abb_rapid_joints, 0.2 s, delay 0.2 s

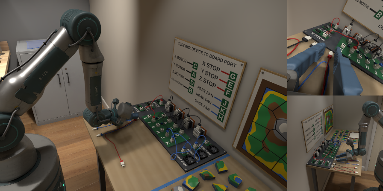R joints -37 43 141 2 -72 169, 477 328 38, 76 54 -37, 62 -76 17, 29. Torso joints 159. Base. Camera 431 -500 628, 9 87 -49, 100 -8 5
MoveAbsJ [-37.1,42.8,140.7,1.8,-72.1,169.5], vmax, fine, tool0;
g_MoveTo 29.0;
Set_torso [159.3];
Set_base [0.0,0.0,0.0];

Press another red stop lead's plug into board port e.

MoveAbsJ [-39.0,44.2,139.5,6.4,-72.0,168.1], vmax, fine, tool0;
g_MoveTo 16.3;
